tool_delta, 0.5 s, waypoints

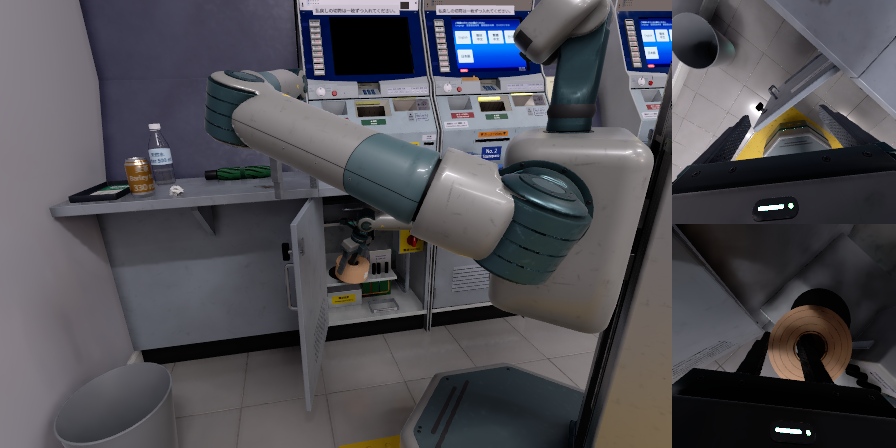R 15 620 1256, -32 90 30, 69 1 72, 51. L -109 195 883, 0 100 0, 58 0 81, 128. Camera 986, -1 32 95, 100 4 0

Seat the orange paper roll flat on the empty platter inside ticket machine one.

R515519525500496500490 L500499500
